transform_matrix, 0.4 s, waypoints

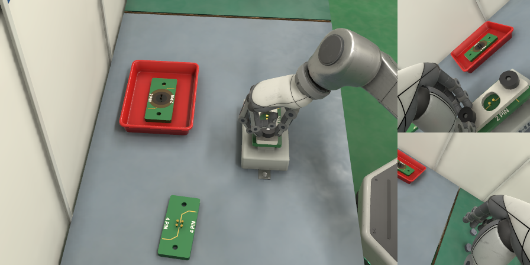R 508 -106 224, 0 0 -100, 100 0 0, 104, tips 9 -10 133, 25 112 135, 7 113 135, -11 113 131. L 570 328 85, -1 1 -100, -100 -2 1, 19, tips 16 -32 134, 25 -67 135, 6 -66 134, -11 -43 66. Camera 548 1048 883, 14 -64 -75, -98 -21 0
right matrix: 0.000 1.000 -0.002 0.508 1.000 0.000 -0.001 -0.106 -0.001 -0.002 -1.000 0.224; gripper: 0.104; thumb: 0.009 -0.010 0.133; index: 0.025 0.112 0.135; middle: 0.007 0.113 0.135; ring: -0.011 0.113 0.131
left matrix: 0.017 -1.000 -0.014 0.570 -1.000 -0.017 0.008 0.328 -0.008 0.014 -1.000 0.085; gripper: 0.019; thumb: 0.016 -0.032 0.134; index: 0.025 -0.067 0.135; middle: 0.006 -0.066 0.134; ring: -0.011 -0.043 0.066

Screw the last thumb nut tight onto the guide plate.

right matrix: 0.000 1.000 -0.002 0.509 1.000 0.000 -0.003 -0.106 -0.003 -0.002 -1.000 0.224
left matrix: -0.605 -0.796 -0.004 0.571 -0.796 0.605 0.001 0.329 0.002 0.004 -1.000 0.086; gripper: 0.004; thumb: 0.018 -0.063 0.122; index: 0.023 -0.053 0.130; middle: 0.006 -0.053 0.128; ring: -0.011 -0.044 0.062
